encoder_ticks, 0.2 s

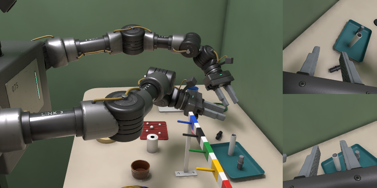R joints 87 -14 -86 60 -58 -77 -36, 733 83 164, 95 -15 -27, -16 -99 -1, 40. L joints 97 24 -108 41 -34 42 75, 803 218 141, 41 -65 -64, -85 -53 0, 40. Torso joints 610. Base. Camera 486 -738 619, -2 90 -43, 100 2 1
3036,1894,1068,2726,1391,1175,1641,40,3157,2325,815,2517,1657,2523,2899,40,610,0,0,2048

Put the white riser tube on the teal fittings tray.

3038,1892,1107,2733,1355,1153,1642,40,3157,2325,814,2516,1657,2523,2899,40,610,0,0,2048
